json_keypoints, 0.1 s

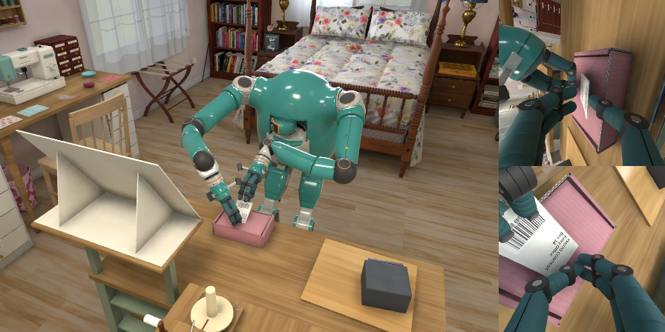R 640 -20 73, 10 54 -84, 67 59 46, 0, tips 0 -5 144, 12 3 146, -12 3 145. L 544 -27 97, 87 -5 -49, -49 -2 -87, 15, tips 0 17 145, 12 -15 146, -12 -15 146. Base. Camera 1514 394 884, -79 -33 -52, -39 92 1
{"right": {"points": [627.4, -84.0, 173.2, 633.0, -25.7, 68.0, 646.3, -13.9, 77.2], "thumb": [0.0, -5.2, 144.0], "index": [11.5, 2.6, 145.9], "middle": [-11.5, 3.0, 145.3]}, "left": {"points": [439.6, -21.5, 156.0, 535.5, -27.6, 82.0, 552.6, -26.9, 112.3], "thumb": [0.0, 17.1, 145.3], "index": [11.5, -14.7, 146.3], "middle": [-11.5, -14.8, 146.5]}, "base": [0.0, 0.0, 0.000]}

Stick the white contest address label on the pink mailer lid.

{"right": {"points": [628.3, -84.8, 167.0, 632.9, -27.1, 61.4, 646.4, -15.3, 70.4], "thumb": [0.0, 3.1, 140.8], "index": [11.5, -3.7, 143.0], "middle": [-11.5, -3.5, 143.3]}, "left": {"points": [441.0, -21.5, 155.9, 536.8, -27.5, 81.8, 554.1, -26.8, 112.5], "thumb": [0.0, 16.9, 145.3], "index": [11.5, -14.8, 146.2], "middle": [-11.5, -14.9, 146.4]}, "base": [0.1, 0.0, 0.000]}
